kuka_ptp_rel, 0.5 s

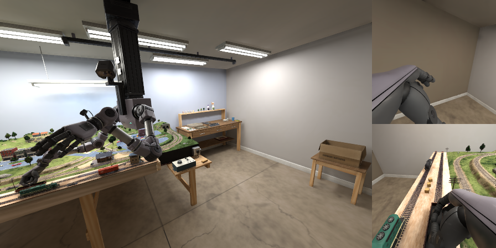R joints 33 12 59 20 -50 37, 687 -339 34, 22 50 -83, 83 -55 -11, 0, tips 15 40 108, 21 52 109, 5 44 68, -12 41 61, -27 39 55. L joints 23 40 125 11 -82 81, 568 432 427, 73 -22 -65, -51 -81 -30, 96, tips 15 12 123, 26 -105 124, 5 -106 125, -16 -106 122, -40 -102 103. Torso joints 784. Base. Camera 599 1059 566, -77 -61 -19, -61 79 -6

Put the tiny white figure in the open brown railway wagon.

R: PTP_REL {A1 0.11, A2 -0.14, A3 -1.35, A4 0.19, A5 1.18, A6 -0.50}
